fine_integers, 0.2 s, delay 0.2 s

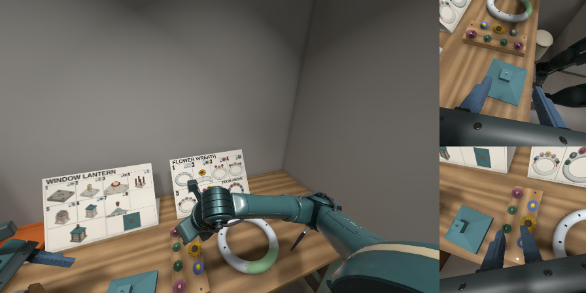R 430 -99 228, 52 19 -83, 35 -94 0, 25. L 438 200 228, -8 -70 -71, -99 12 -1, 66. Base. Head -26 23. Camera 112 -42 629, 83 -41 -39, -44 -90 0
43007,-9859,22750,-28650,-5175,-8727,2501,43756,19963,22833,16401,-18491,6859,6562,0,0,0,-4601,3995

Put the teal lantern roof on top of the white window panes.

43008,-9813,22756,-28667,-5173,-8729,2501,43748,20018,22831,16406,-18484,6885,6562,-1283,-422,-1097,-4600,3994
